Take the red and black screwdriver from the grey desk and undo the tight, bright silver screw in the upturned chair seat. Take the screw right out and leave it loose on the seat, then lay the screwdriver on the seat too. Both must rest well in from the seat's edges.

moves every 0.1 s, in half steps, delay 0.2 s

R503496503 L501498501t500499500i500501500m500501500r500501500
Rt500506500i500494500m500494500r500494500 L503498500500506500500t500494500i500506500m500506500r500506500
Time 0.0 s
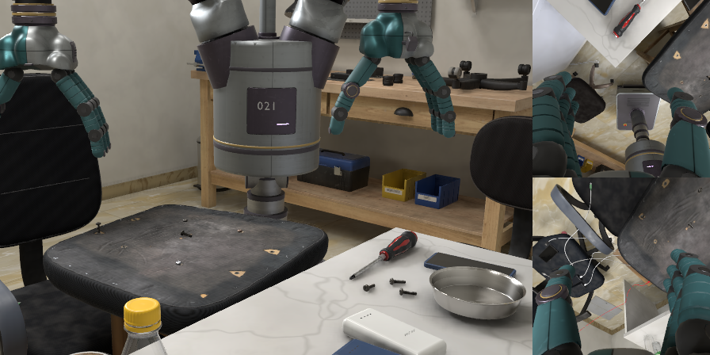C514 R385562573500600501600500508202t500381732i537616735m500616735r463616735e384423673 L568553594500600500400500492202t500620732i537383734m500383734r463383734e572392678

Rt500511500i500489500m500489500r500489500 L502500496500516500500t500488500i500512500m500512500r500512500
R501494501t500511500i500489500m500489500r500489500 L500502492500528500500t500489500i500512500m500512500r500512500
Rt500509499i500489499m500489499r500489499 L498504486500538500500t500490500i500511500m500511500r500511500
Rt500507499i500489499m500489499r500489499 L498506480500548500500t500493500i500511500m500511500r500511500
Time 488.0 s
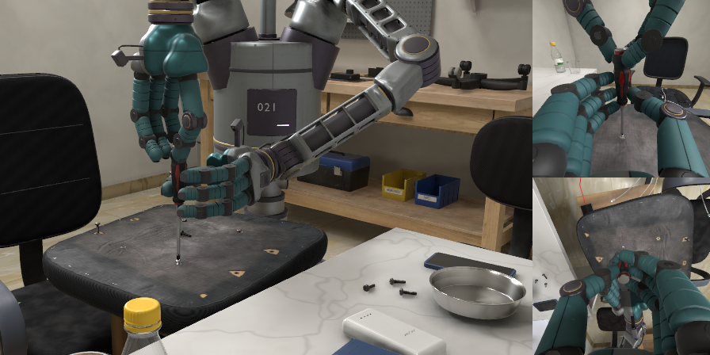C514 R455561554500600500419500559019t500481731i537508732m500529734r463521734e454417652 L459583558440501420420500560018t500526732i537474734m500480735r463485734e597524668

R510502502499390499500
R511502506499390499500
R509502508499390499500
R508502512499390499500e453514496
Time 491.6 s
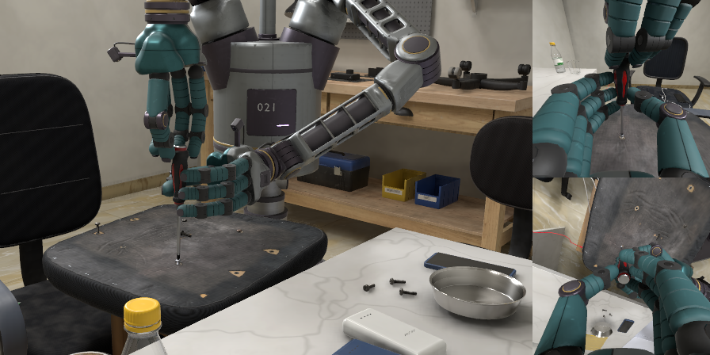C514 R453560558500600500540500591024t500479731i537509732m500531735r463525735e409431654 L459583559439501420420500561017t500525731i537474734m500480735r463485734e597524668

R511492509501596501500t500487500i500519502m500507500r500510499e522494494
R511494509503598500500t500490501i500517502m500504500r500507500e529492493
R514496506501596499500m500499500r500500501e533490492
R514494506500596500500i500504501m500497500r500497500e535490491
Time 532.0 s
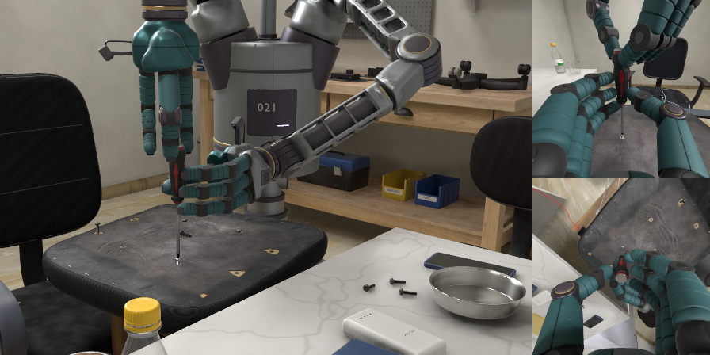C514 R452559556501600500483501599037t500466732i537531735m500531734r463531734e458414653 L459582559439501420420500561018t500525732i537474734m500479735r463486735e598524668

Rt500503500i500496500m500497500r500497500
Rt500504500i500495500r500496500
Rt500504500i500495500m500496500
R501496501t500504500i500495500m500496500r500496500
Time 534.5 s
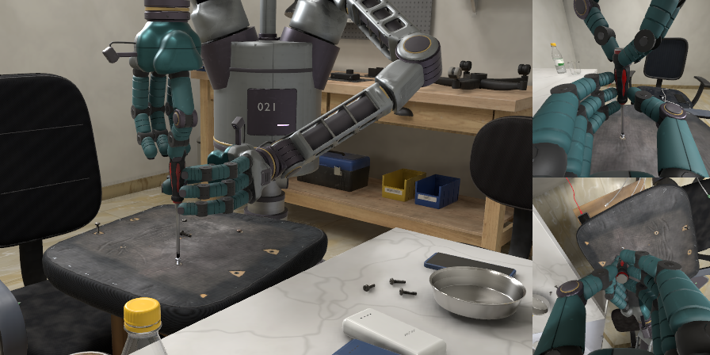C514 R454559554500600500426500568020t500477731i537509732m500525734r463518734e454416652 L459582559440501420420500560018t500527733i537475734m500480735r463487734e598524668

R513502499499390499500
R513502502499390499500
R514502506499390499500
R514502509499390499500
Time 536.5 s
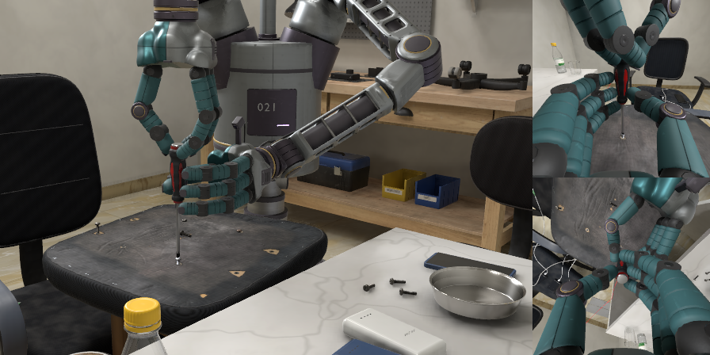C514 R456559560500600500600500506019t500478730i537508732m500525734r463518734e417424654 L459582558440501420420500560018t500526732i537474734m500480735r463486734e598524668

R496502498500402500500
R496502496500402500500
R495502494500402500500
R498502491500404500500
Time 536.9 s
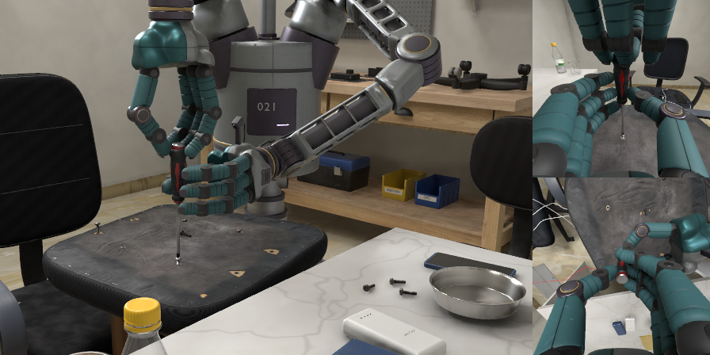C514 R454559559500600500568500573019t500478730i537508732m500525734r463518734e412429654 L459582558440501420420500560018t500526732i537473734m500479735r463486734e598524668

R499502493500406500500e482550489
R500502494500434500500
R499502499500472500500
R501502501
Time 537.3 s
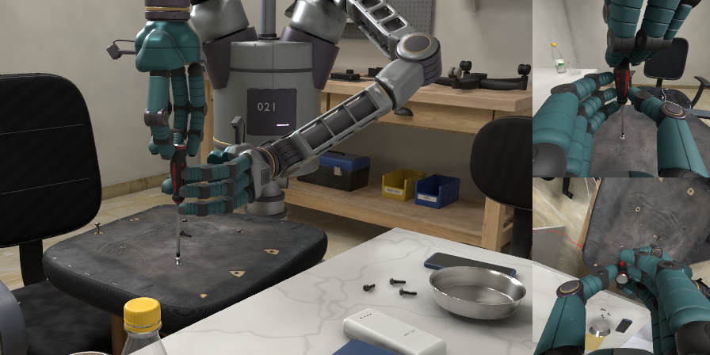C514 R453559557500600500505500600019t500478730i537508732m500525734r463518734e408435653 L459582558440501420420500560018t500526732i537474734m500479735r463486734e598523668

hold
Rt500506498
R500500503499502501500t500503499m500497499r500497499
R500498503499506501500t500499500m500501500r500501500
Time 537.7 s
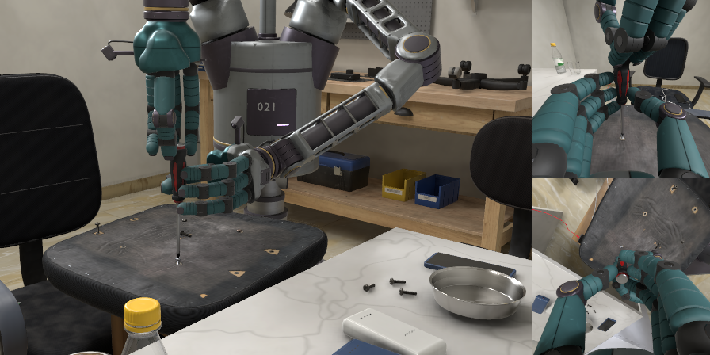C514 R453559556500600500499500600019t500478730i537508732m500525734r463518734e408436653 L459582558440501420420500560018t500526732i537474734m500479735r463486734e598523668

R502496509500534500500i500501500
R505494514500570500500t500498500i500502500m500502500r500502500
R505494517500590500500t500498500i500504500m500502500r500502500e513484502
R506494516500594500500t500496500i500505500m500504500r500503500e516486499
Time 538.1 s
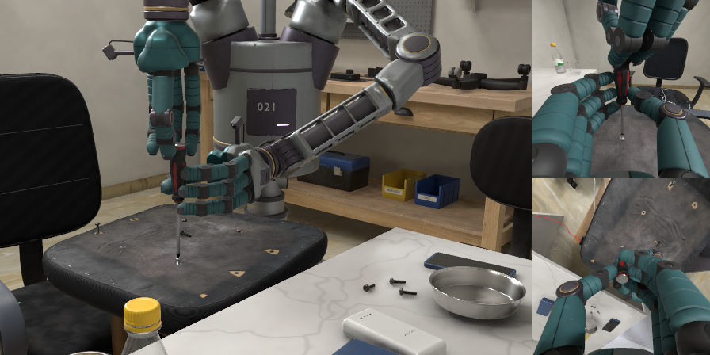C514 R453559558501600500527500596023t500476731i537509732m500527734r463520734e409433654 L459582558440501420420500560018t500526732i537474734m500479735r463486734e598523668

R506496513500596500500t500490500i500516501m500509500r500510500e520488495
R509492510501596501500t500488501i500518502m500507500
R512494511503596500500t500493501i500516502m500503500
R512494508501598499500t500499501m500498501
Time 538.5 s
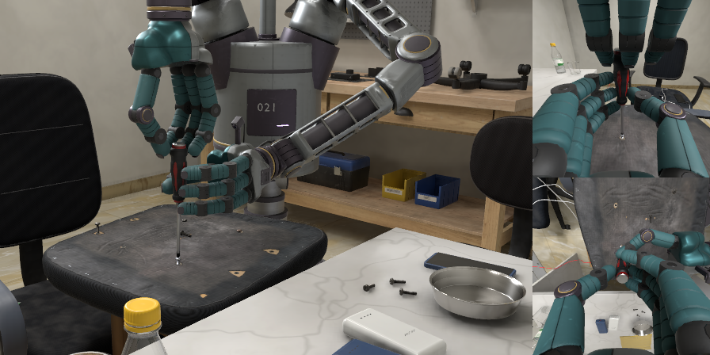C514 R454559560500600499579500561035t500470731i537518732m500533734r463526734e412427655 L459582558439501420420500561018t500526732i537474734m500479735r463485734e598523668

R512494505500598500500i500504501m500496500
R512496505501596501500r500501500
R514496501501596501500m500498500
R513494499500598500500e532500490
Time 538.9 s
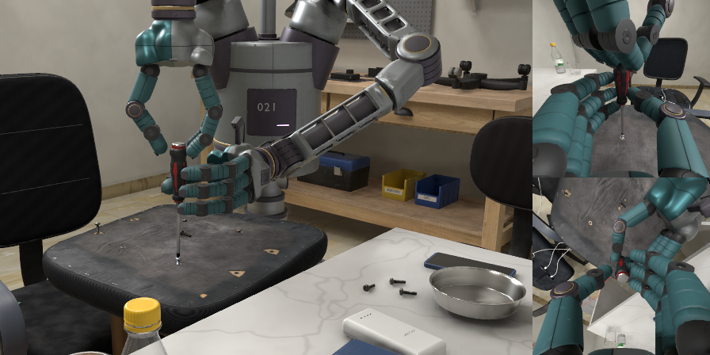C514 R456559561500600500600500490038t500466732i537530734m500532734r463530734e418422655 L459582558439501420420500561018t500526732i537474734m500479735r463485734e598524668

R513494496500598500500
R510496496501600499500
R510496494501602499500
R509496492500602500500
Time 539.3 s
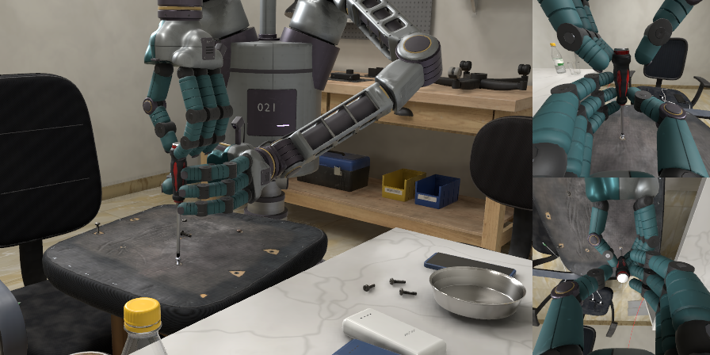C514 R459559560500600500557500418037t500466732i537531734m500531735r463531734e425419654 L459582558440501420420500560018t500526732i537474734m500479735r463485734e598524668

R508494491500602500500
R503494492500604500500
R499496490500606500500
R498498489499606501500e535508491
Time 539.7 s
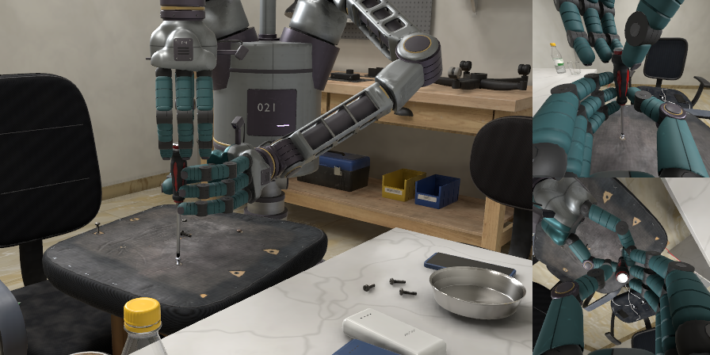C514 R460559558500600501491501400037t500466732i537531734m500531735r463531734e434418653 L459582558440501420420500560018t500526732i537474734m500479735r463485734e598524668

R496498490499606501500
R493496493499606501500
R490494495499606499500
R489496497497604500500
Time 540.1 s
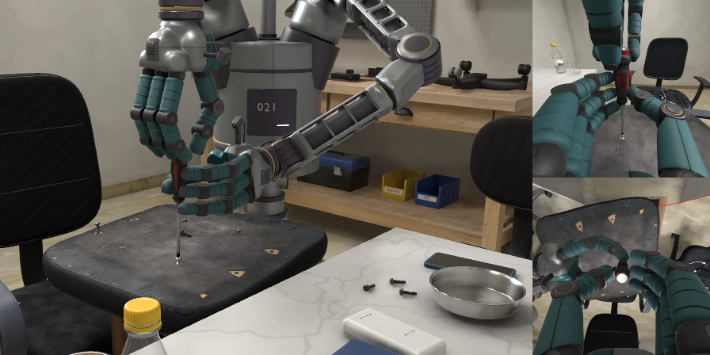C514 R459559555500600501421501439037t500466732i537531734m500531735r463531734e442418652 L459582558440501420420500560018t500526732i537474734m500479735r463485734e598523668

R487496498499606501500
R489496502500606500500
R488496505500606500500e529506496
R488496508500606503500e530504497
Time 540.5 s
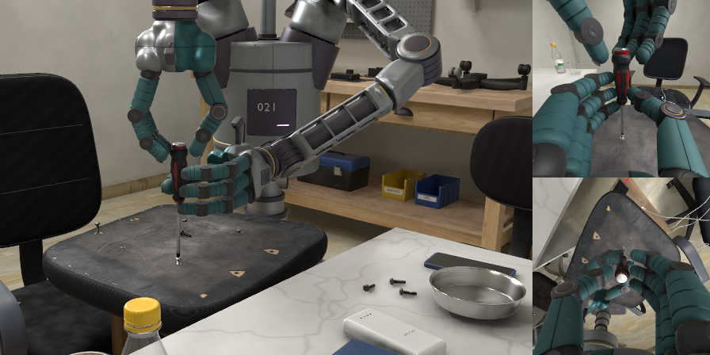C514 R457559554501600500401501517037t500466732i537531734m500531735r463531734e448416652 L459582558440501420420500560018t500526732i537474734m500479735r463485734e598523668

R490496509500606503500e536504498
R494496511500606500500
R494498514501600501500 Lt500495498i500504499r500502500
R497496508500564503500
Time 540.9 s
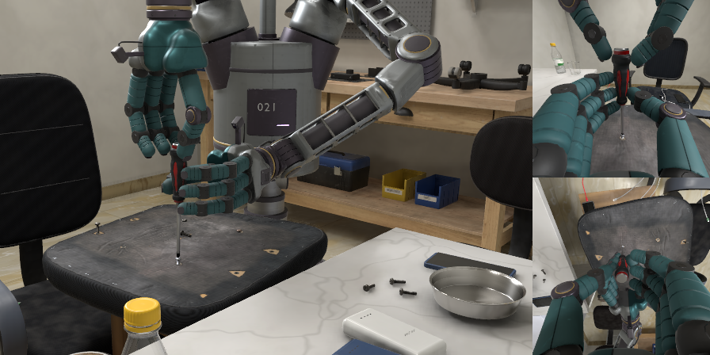C514 R454559555501600500446501584037t500466732i537531734m500531735r463531734e454414653 L459582558439501420420500561018t500526732i537474734m500479735r463485734e598524668

R500494506500522503500
hold
hold
Rt500502500i500498500m500498500r500498500
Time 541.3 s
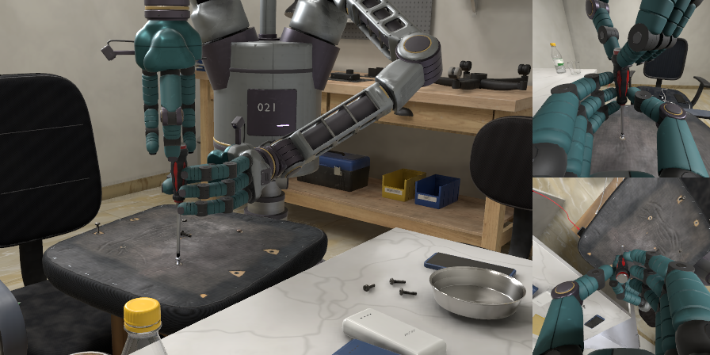C514 R453559556501600500483500599037t500466732i537531734m500531735r463531734e458414653 L459582558439501420420500561018t500526732i537474734m500479735r463486735e598524668

Rt500505500i500495500m500495500r500495500
hold
Rt500505500i500495500m500495500r500495500
Rt500505500i500495500m500495500r500495500
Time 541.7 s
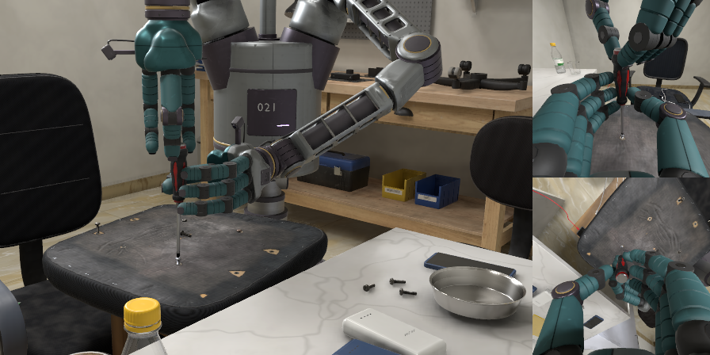C514 R453559556500600500482500598031t500469732i537528734m500528735r463528734e458414653 L459582558440501420420500560018t500526732i537474734m500479735r463486735e598523668

Rt500505500i500495500m500495500
Rt500505500i500495500m500501500r500495500
Rt500499500i500495500r500495500
Rt500499500i500495500m500501499
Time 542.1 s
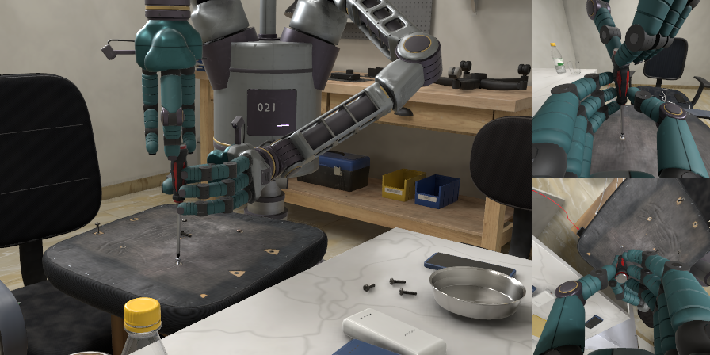C514 R453559556500600500482500598023t500474732i537522734m500525735r463523734e458414653 L459582558440501420420500560018t500526732i537474734m500479735r463486735e598523668

Ri500495500r500495500
Ri500495500r500495500
Ri500495500r500501500
Ri500495500r500501500
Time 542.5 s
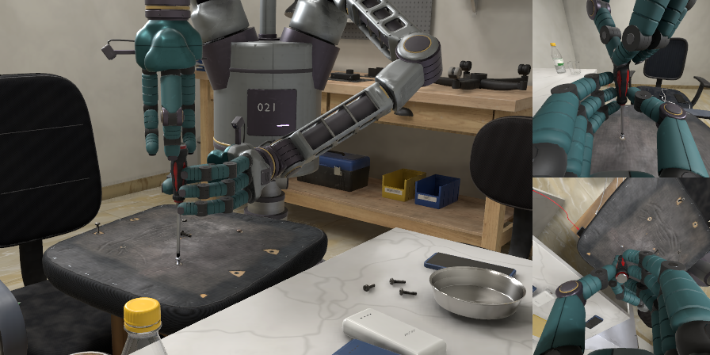C514 R453559556500600500482500598025t500473732i537516735m500526734r463518735e458414653 L459582558440501420420500560018t500526732i537474734m500479735r463486735e598523668

Ri500495500
Rt500503499i500500499r500497499
Rt500507497i500499498m500497499r500495498
Rt500511496i500498498m500495499r500493498
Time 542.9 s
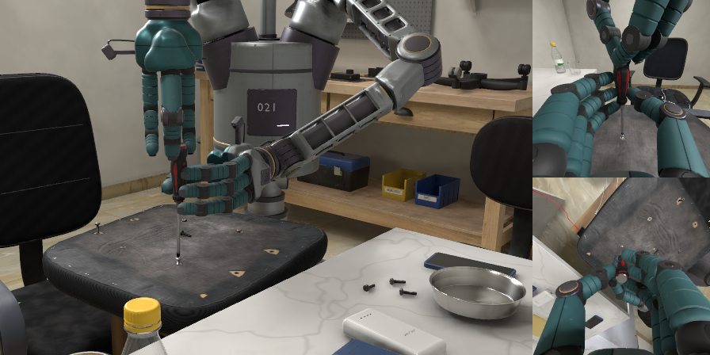C514 R453559556500600500482500598025t500473732i537511735m500526734r463519735e458414653 L459582558440501420420500560018t500526732i537474734m500479735r463486735e598523668

Rt500508497i500498499m500496499r500495498
R501496501m500496499
R501500501t500507498i500499500m500495499r500494499
R501502501500496500500t500508497m500495498r500494498e512516492
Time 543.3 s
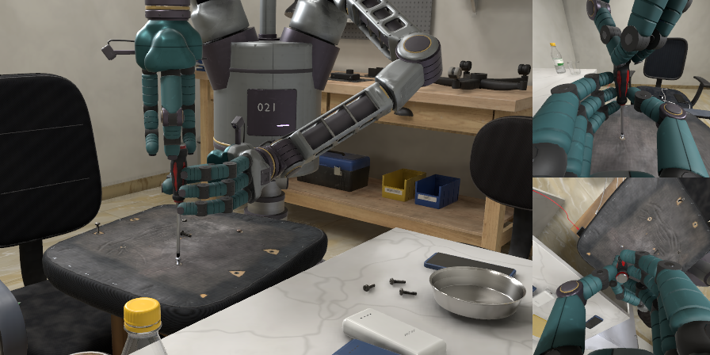C514 R453559556500600500482500598021t500476731i537510733m500526734r463517734e458414653 L459582558439501420420500561018t500526732i537474734m500479735r463486735e598523668

R501504499500470500500t500509497i500498499m500494498r500493498e510520491
R504504496499438501500
R506504495499418501500t500509497m500493498
R507504493499404501500i500499500
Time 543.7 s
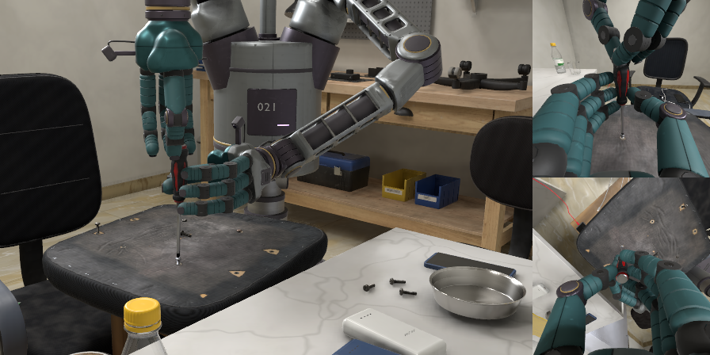C514 R454559556500600500460500591020t500477731i537508732m500526734r463516734e458415653 L459582558440501420420500560018t500526732i537474734m500480735r463486735e598523668

R510504494500394500500
R513504496499390499500 L500496503
R510502496499390499500
R513502502499390499500
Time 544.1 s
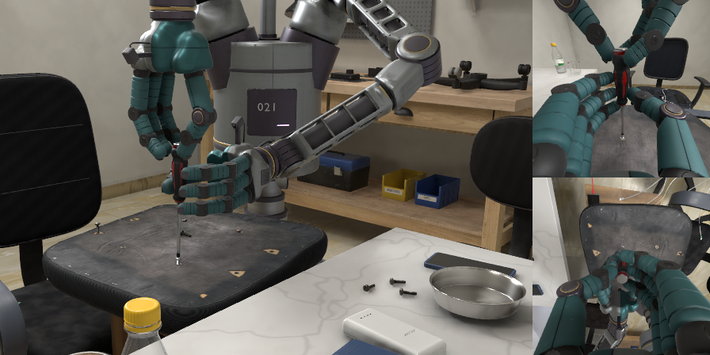C514 R456559554500600501407500537020t500477731i537507732m500526734r463516734e452417652 L459582558440501420420500560018t500526732i537474734m500480735r463486735e598524668

R515502505499390499500 L500496503
R511502506497390500500
R511502509499392499500
R509502513500392497500e455516495
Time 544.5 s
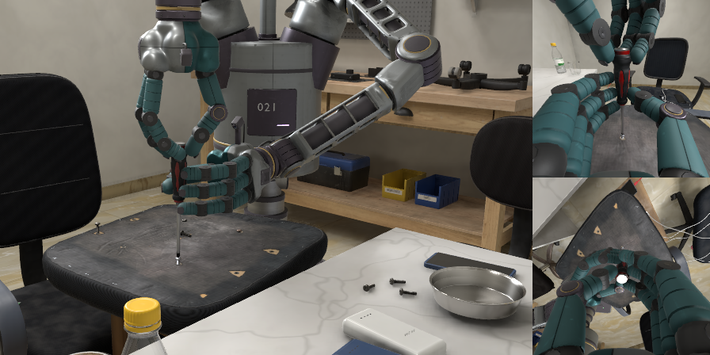C514 R458559554499600500410499456020t500477731i537507732m500525734r463516734e446417652 L459582558440501420420500560018t500526732i537474734m500480735r463486735e598524668

R508504515500390497500
R503502516500390497500
R502502517500390497500
R498502515500392497500
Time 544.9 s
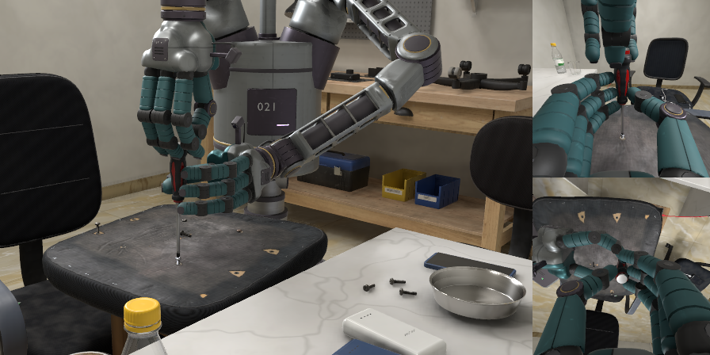C514 R460559556499600500471500404020t500477731i537507732m500525734r463515734e438417652 L459582559440501420420500560018t500527732i537474734m500480735r463486735e598523668

R496502514500394497500
R494504514501396499500
R494504514501396499500 L499494501
R491504511501396499500e456532496
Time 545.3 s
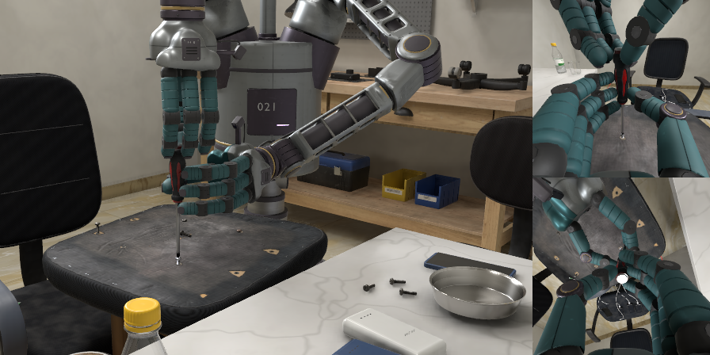C514 R459559559499600500549500413020t500477731i537507732m500525734r463516734e430418653 L459582559440501420420500560018t500526732i537474734m500480735r463486735e598523668

R490504509501396499500
R488504508501398499500
R491504505501400499500
R489504502500400500500
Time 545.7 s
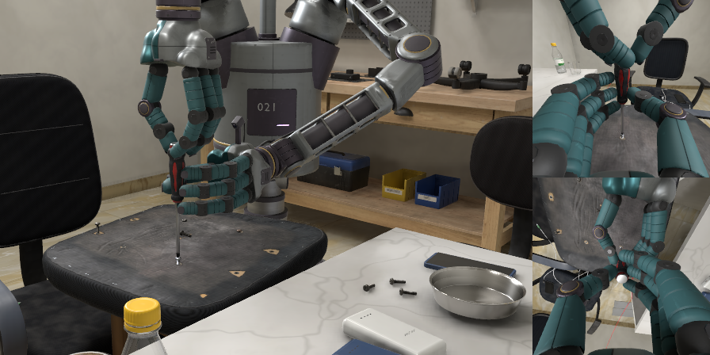C514 R457559560500600500596500473020t500477731i537507732m500525734r463516734e421421654 L459581558440501420420500560018t500526732i537474734m500480735r463486735e598523668

R490504501500402500500
R493504498501402499500
R493504495501404499500
R495504494500404500500e478544490
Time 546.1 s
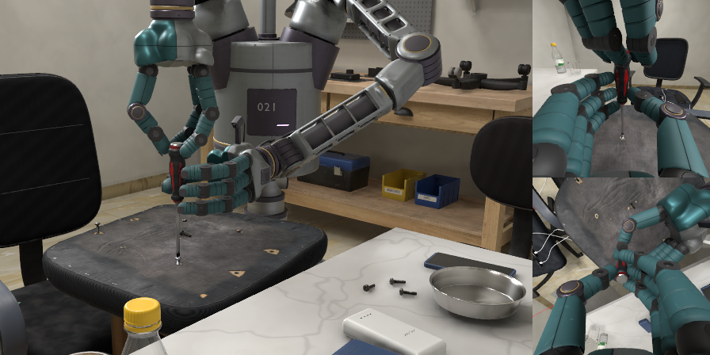C514 R454559559500600500589500546020t500477731i537507732m500525734r463516734e415425654 L459581558440501420420500560018t500526732i537474734m500480735r463486735e598523668

R497504494500404500500
R499504493500404500500
R500504492500404500500e489544488
R502504493499418501500e488544489
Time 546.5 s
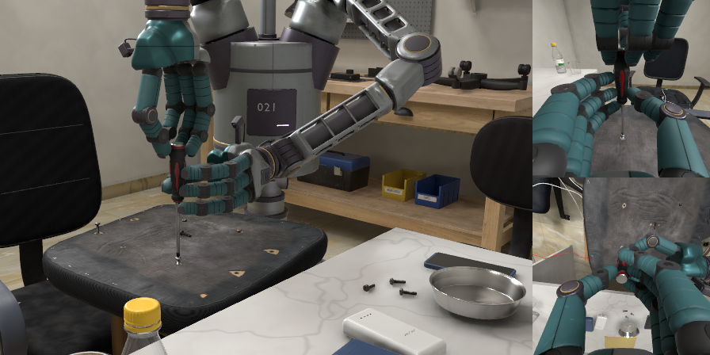C514 R453559557500600500536500593020t500477731i537507732m500525734r463515734e410432653 L459581558440501420420500560019t500526732i537474734m500479735r463486735e598523668

R503504497500456500500
R501504501500488500500
hold
Lr500503498
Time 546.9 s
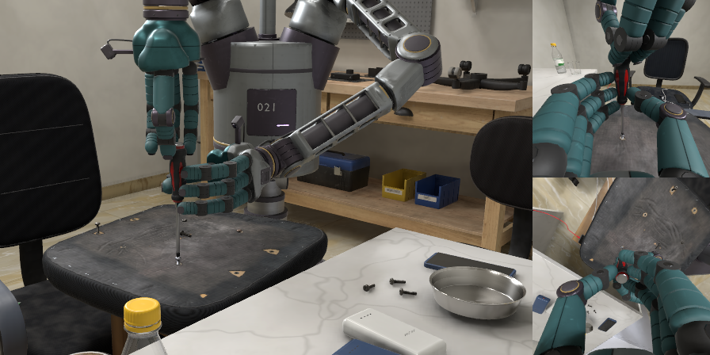C514 R452559556500600501499499600020t500477731i537507732m500525734r463516734e408436653 L459581558440501420420500560018t500526732i537474734m500480735r463486735e598523668

Rt500505498m500495498r500497499
R503502503499504501500t500501500m500499500r500499500
R503500506500522500500t500499500i500501500m500501500r500501500
R499498511500556500500t500498500i500502500m500502500r500502500
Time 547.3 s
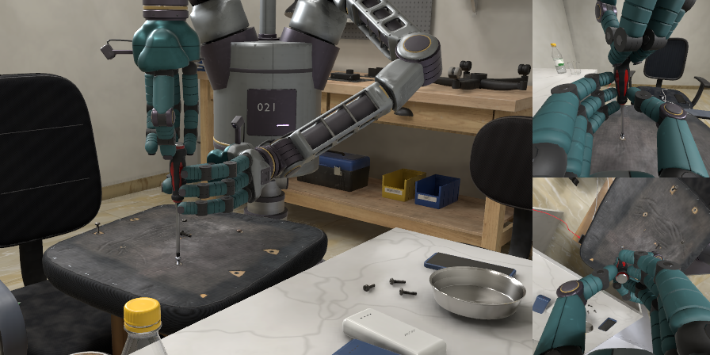C514 R452559556500600500501500600020t500477731i537507732m500526734r463516734e408436653 L459581558440501420420500560018t500526732i537474734m500480735r463486734e598523668

R499496517500584500500t500498500i500503500m500502500r500502500
R502496517500596500500t500498500i500504500m500503500r500502500
R505494514500596500500t500492500i500512501m500507500r500510500e517484498
R508494512501594501500t500489500i500519502m500507500r500514499e521488497
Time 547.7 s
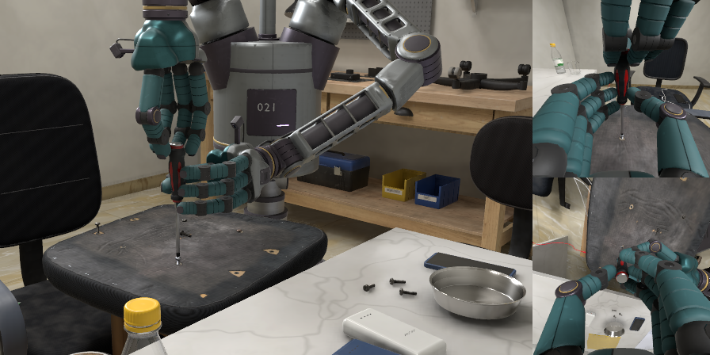C514 R452559558501600500553500584026t500474731i537510732m500528734r463520735e409430654 L459581559439501420420500561018t500526732i537474734m500480735r463485734e598523668

R509494510501596501500t500492500i500518502m500504500r500513499e527490494
R511496509503598500500t500498500m500500501r500505500
R514494506501598499500m500497501r500500501
R512494505500596500500m500497500
